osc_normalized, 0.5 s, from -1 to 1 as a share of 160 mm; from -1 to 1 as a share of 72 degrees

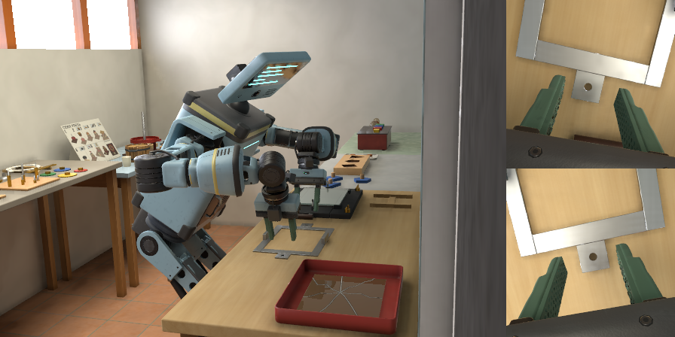R 410 -470 62, 1 34 -94, 100 0 1, 50. L 411 -183 61, 1 -34 -94, -100 0 -1, 50. Base. Camera 800 -1881 533, -31 93 -19, 95 31 -4

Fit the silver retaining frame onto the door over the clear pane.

[-0.010, -0.006, -0.264, 0.002, 0.000, -0.007, 0.09, -0.012, 0.003, -0.259, 0.001, 0.001, -0.007, 0.09, 0.000, 0.000, 0.000]
